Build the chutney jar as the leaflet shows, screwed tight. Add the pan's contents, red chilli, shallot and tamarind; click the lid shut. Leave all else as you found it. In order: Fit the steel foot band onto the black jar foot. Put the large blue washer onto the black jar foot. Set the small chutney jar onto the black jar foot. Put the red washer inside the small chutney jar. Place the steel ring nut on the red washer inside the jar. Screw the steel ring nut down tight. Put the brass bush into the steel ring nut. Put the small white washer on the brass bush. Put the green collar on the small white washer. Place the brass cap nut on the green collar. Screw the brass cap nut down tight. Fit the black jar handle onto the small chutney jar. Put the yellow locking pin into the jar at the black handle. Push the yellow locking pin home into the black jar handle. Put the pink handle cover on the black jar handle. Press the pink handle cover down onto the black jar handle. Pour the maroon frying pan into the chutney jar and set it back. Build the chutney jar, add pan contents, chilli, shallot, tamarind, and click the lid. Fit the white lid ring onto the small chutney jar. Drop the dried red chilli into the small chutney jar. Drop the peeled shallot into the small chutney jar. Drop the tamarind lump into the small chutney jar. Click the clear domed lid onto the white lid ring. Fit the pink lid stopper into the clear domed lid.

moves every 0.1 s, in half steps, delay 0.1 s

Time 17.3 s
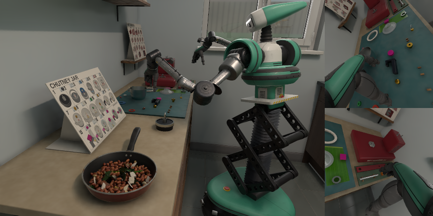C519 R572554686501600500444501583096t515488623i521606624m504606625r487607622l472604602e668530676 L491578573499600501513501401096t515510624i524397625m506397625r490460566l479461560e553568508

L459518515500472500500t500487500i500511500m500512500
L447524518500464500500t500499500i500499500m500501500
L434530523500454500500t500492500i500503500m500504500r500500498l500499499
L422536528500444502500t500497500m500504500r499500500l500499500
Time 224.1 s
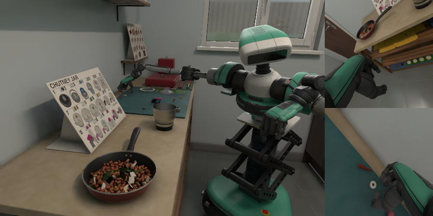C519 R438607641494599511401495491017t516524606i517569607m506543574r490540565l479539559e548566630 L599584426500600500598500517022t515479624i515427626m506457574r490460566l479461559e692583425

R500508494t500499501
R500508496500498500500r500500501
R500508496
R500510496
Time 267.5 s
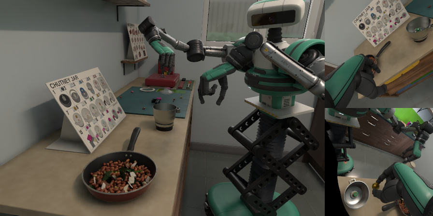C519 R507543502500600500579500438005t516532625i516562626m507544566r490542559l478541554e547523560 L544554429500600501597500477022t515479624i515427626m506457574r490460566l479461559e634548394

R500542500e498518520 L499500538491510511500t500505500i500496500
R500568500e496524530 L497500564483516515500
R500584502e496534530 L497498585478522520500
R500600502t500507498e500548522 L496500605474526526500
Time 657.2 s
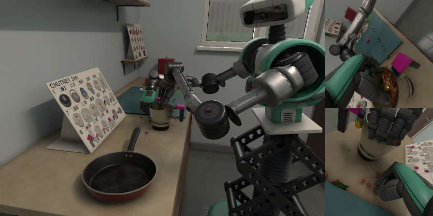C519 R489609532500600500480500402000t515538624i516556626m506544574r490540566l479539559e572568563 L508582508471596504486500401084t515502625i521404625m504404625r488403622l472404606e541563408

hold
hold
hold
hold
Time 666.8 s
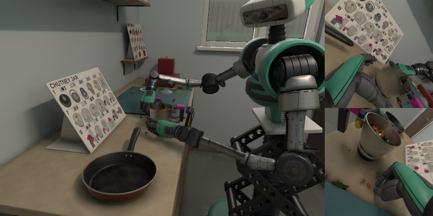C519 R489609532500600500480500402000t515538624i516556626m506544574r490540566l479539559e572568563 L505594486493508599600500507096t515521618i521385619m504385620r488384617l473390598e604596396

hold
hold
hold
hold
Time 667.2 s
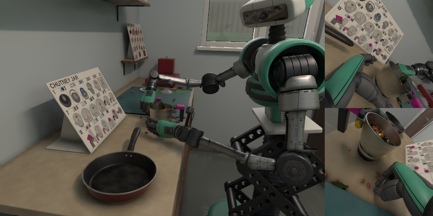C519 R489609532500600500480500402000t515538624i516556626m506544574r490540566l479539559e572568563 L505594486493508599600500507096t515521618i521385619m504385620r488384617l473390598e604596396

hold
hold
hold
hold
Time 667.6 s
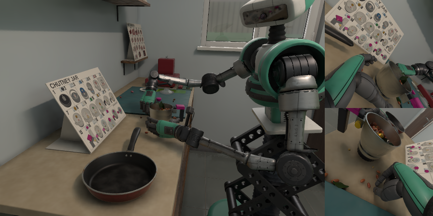C519 R489609532500600500480500402000t515538624i516556626m506544574r490540566l479539559e572568563 L505594486493508599600500507096t515521618i521385619m504385620r488384617l473390598e604596396

hold
hold
hold
hold
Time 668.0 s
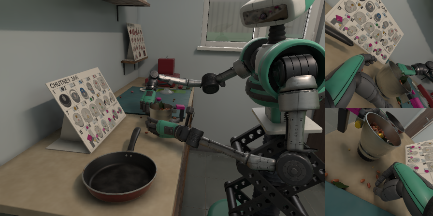C519 R489609532500600500480500402000t515538624i516556626m506544574r490540566l479539559e572568563 L505594486493508599600500507096t515521618i521385619m504385620r488384617l473390598e604596396

hold
hold
hold
hold
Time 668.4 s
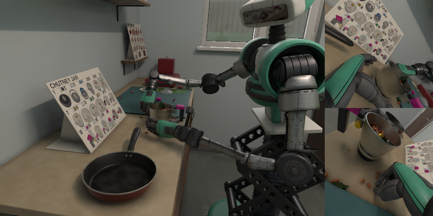C519 R489609532500600500480500402000t515538624i516556626m506544574r490540566l479539559e572568563 L505594486493508599600500507096t515521618i521385619m504385620r488384617l473390598e604596396

hold
hold
hold
hold
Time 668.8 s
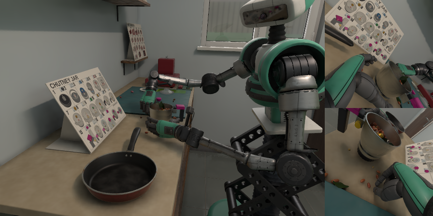C519 R489609532500600500480500402000t515538624i516556626m506544574r490540566l479539559e572568563 L505594486493508599600500507096t515521618i521385619m504385620r488384617l473390598e604596396

hold
hold
hold
hold
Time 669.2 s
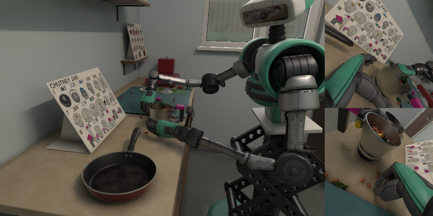C519 R489609532500600500480500402000t515538624i516556626m506544574r490540566l479539559e572568563 L505594486493508599600500507096t515521618i521385619m504385620r488384617l473390598e604596396

L498500524
L496502546
L495502557500502500500
L494502553
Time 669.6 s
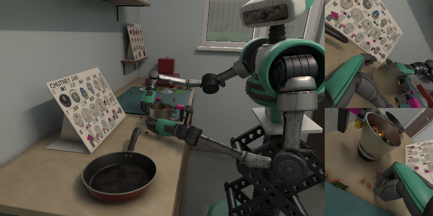C519 R489609532500600500480500402000t515538624i516556626m506544574r490540566l479539559e572568563 L504594492493508599600500507096t515521618i521385619m504385620r488384617l473390598e603597400

L498500544
L499502534e492504525
L498502526e487502511
L498502522e489500509
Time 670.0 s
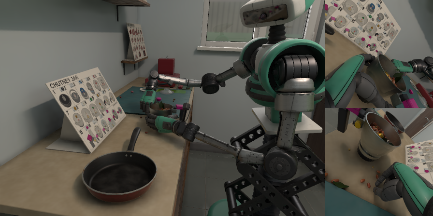C519 R489609532500600500480500402000t515538624i516556626m506544574r490540566l479539559e572568563 L504595501494508599600500506096t515521618i521385619m504385620r488384617l473390598e601599408

Le495500506
L500498504
L502500500
hold
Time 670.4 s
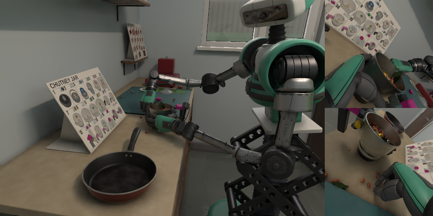C519 R489609532500600500480500402000t515538624i516556626m506544574r490540566l479539559e572568563 L503595503493508599600500507096t515521618i521385619m504385620r488384617l473390598e599599409

hold
hold
hold
Li500501500r500501501l499499499
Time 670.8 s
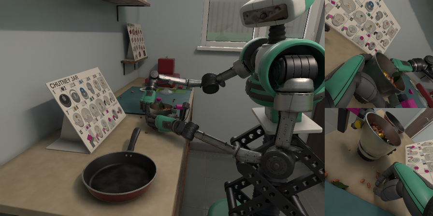C519 R489609532500600500480500402000t515538624i516556626m506544574r490540566l479539559e572568563 L503595503493508599600500507096t515521618i521385619m504385620r488384617l473390598e600599409

Lt500494503m500506503r500507504l500510506
Lt500489506m500511506r500512505l500514508
Li500499500m500512505r500513504
Lt500489504m500511503r500511502l499499500
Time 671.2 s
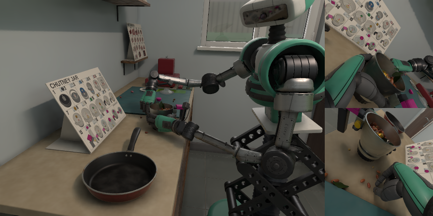C519 R489609532500600500480500402000t515538624i516556626m506544574r490540566l479539559e572568563 L503595503493508599600500507096t515515622i521386619m504392624r488393621l473402606e600599409

Lt500498501m500505501r500511500
Lt500490503i500505501m500503500r500497500l499495497
Lt500489503i500505502
Lt501487504i500505502
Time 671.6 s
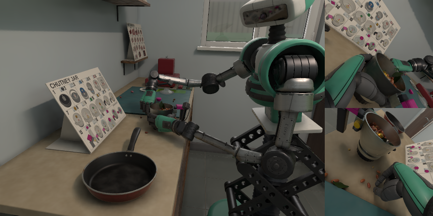C519 R489609532500600500480500402000t515538624i516556626m506544574r490540566l479539559e572568563 L503595503493508599600500507096t515514622i521387619m504394625r487398621l473400605e600599409

Lt501488503m501505501r500501500
Lt501487503i500504502
Lt501486504i500505502
Lt500486503i500506502m500506501
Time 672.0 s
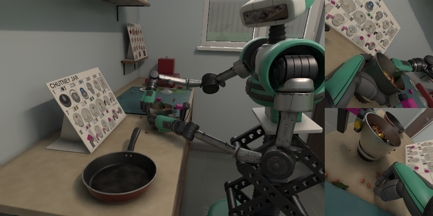C519 R489609532500600500480500402000t515538624i516556626m506544574r490540566l479539559e572568563 L504595503493508599600500507096t515511623i521387620m504394625r487397622l473400604e600599409

Lt500482504i500509504m500509501r500502500l499499500
hold
Lt501480504i500510504m500510501r500503501
Lt501478504r500503501
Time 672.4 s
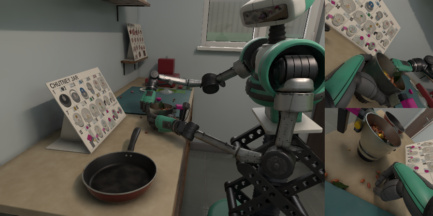C519 R489609532500600500480500402000t515538624i516556626m506544574r490540566l479539559e572568563 L503595503493508599600500507096t514511623i521387620m504394625r487397621l472399604e600599409

Lt501476504i500512504m501511501
hold
Lt501475504i500512504
Lt501474504i500513505m500512501
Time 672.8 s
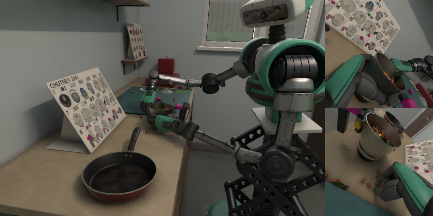C519 R489609532500600500480500402000t515538624i516556626m506544574r490540566l479539559e572568563 L503595503493508599600500507096t514509624i521388620m504394625r487397622l472399604e600599409

Lt501472504i500514505m500513501
hold
Lt501470504i499516505
Lt501468504m501514501r501504501
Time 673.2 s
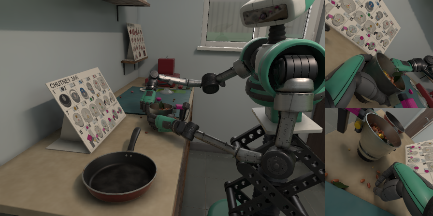C519 R489609532500600500480500402000t515538624i516556626m506544574r490540566l479539559e572568563 L503595503493508599600500507096t514509624i521387620m503394625r487397622l472399604e600599409

Lt501467503i500517505
Lt501466503i500517505
Lt501465503i500518505m501515500
hold
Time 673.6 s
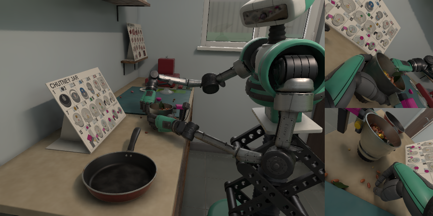C519 R489609532500600500480500402000t515538624i516556626m506544574r490540566l479539559e572568563 L503595503493508599600500507096t514508624i521388620m504394625r487397622l472399604e600599409

hold
hold
hold
hold
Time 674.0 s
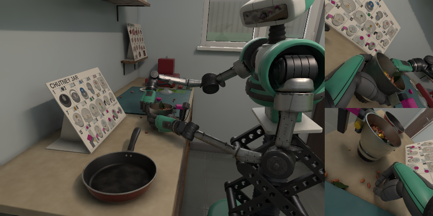C519 R489609532500600500480500402000t515538624i516556626m506544574r490540566l479539559e572568563 L503595503493508599600500507096t514508624i521388620m504394625r488397622l472399604e600599409

hold
hold
hold
hold
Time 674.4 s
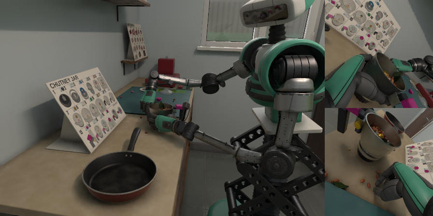C519 R489609532500600500480500402000t515538624i516556626m506544574r490540566l479539559e572568563 L503595503493508599600500507096t514508624i521388620m504394625r488397622l472399604e600599409

hold
hold
hold
hold
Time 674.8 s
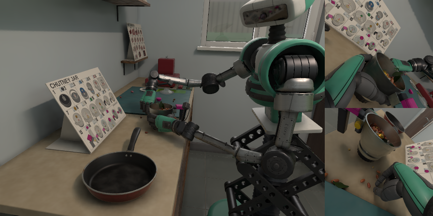C519 R489609532500600500480500402000t515538624i516556626m506544574r490540566l479539559e572568563 L503595503493508599600500507096t514508624i521388620m504394625r488397622l472399604e600599409

hold
hold
hold
hold
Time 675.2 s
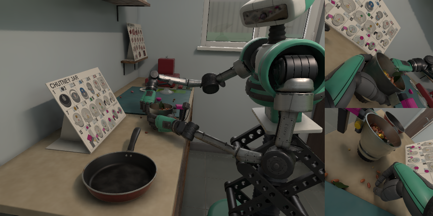C519 R489609532500600500480500402000t515538624i516556626m506544574r490540566l479539559e572568563 L503595503493508599600500507096t514508624i521388620m504394625r488397622l472399604e600599409

hold
hold
hold
hold
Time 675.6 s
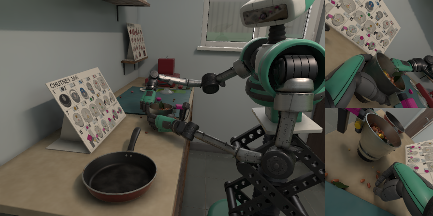C519 R489609532500600500480500402000t515538624i516556626m506544574r490540566l479539559e572568563 L503595503493508599600500507096t514508624i521388620m504394625r488397622l472399604e600599409

hold
hold
hold
hold
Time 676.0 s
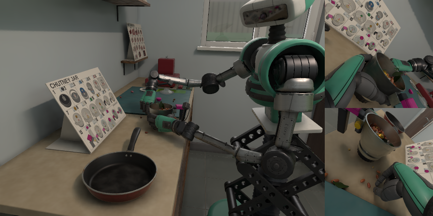C519 R489609532500600500480500402000t515538624i516556626m506544574r490540566l479539559e572568563 L503595503493508599600500507096t514508624i521388620m504394625r488397622l472399604e600599409

hold
hold
hold
hold
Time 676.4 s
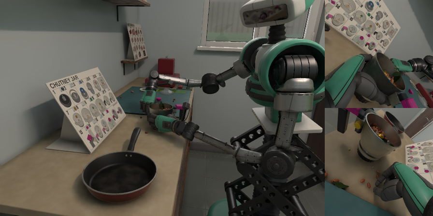C519 R489609532500600500480500402000t515538624i516556626m506544574r490540566l479539559e572568563 L503595503493508599600500507096t514508624i521388620m504394625r488397622l472399604e600599409

hold
hold
hold
hold
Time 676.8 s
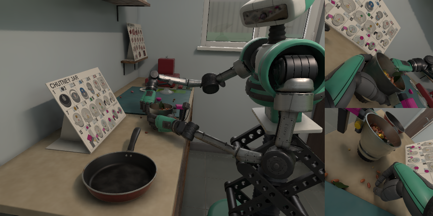C519 R489609532500600500480500402000t515538624i516556626m506544574r490540566l479539559e572568563 L503595503493508599600500507096t514508624i521388620m504394625r488397622l472399604e600599409

hold
hold
hold
hold
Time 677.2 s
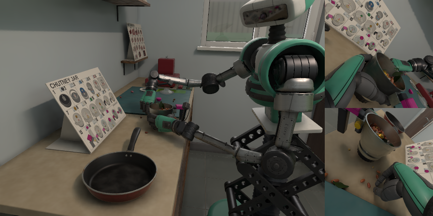C519 R489609532500600500480500402000t515538624i516556626m506544574r490540566l479539559e572568563 L503595503493508599600500507096t514508624i521388620m504394625r488397622l472399604e600599409

hold
hold
hold
hold
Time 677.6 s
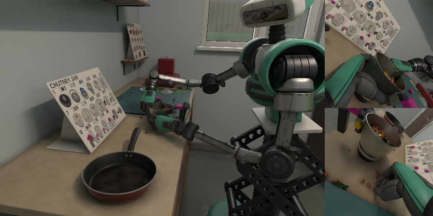C519 R489609532500600500480500402000t515538624i516556626m506544574r490540566l479539559e572568563 L503595503493508599600500507096t514508624i521388620m504394625r488397622l472399604e600599409

Le496500494
L500498500
L500496500e493498493
L500494500e494498495
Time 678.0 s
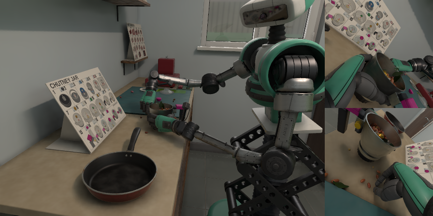C519 R489609532500600500480500402000t515538624i516556626m506544574r490540566l479539559e572568563 L503595503493508599600500507096t514508624i521388620m504394625r488397622l472399604e599599408

L500490500
L500490500
L500488500
L502490500
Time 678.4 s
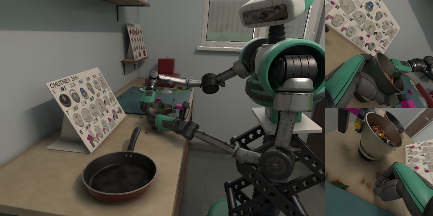C519 R489609532500600500480500402000t515538624i516556626m506544574r490540566l479539559e572568563 L503594503493508599600500507096t512508624i521388620m503393625r487397622l472399604e598599408

L502492500
hold
hold
L500494500
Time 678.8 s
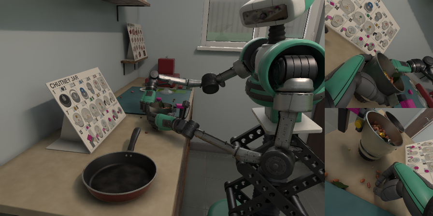C519 R489609532500600500480500402000t515538624i516556626m506544574r490540566l479539559e572568563 L503593503493508599600500507096t512508624i521388620m503393625r487397622l472399604e599599408

hold
hold
hold
hold
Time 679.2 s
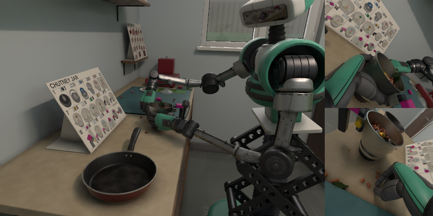C519 R489609532500600500480500402000t515538624i516556626m506544574r490540566l479539559e572568563 L503593503493508599600500507096t512508624i521388620m503393625r487397622l472399604e599599408

hold
hold
hold
hold
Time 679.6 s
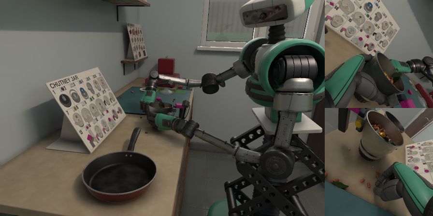C519 R489609532500600500480500402000t515538624i516556626m506544574r490540566l479539559e572568563 L503593503493508599600500507096t512508624i521388620m503393625r487397622l472399604e599599408

hold
hold
L502496498
hold
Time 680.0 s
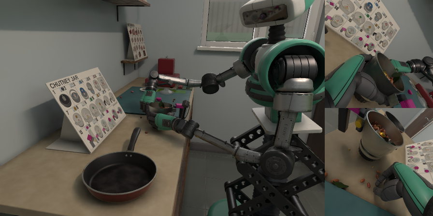C519 R489609532500600500480500402000t515538624i516556626m506544574r490540566l479539559e572568563 L503593503493508599600500507096t512508624i521388620m503393625r487397622l472399604e599599408

hold
hold
hold
hold
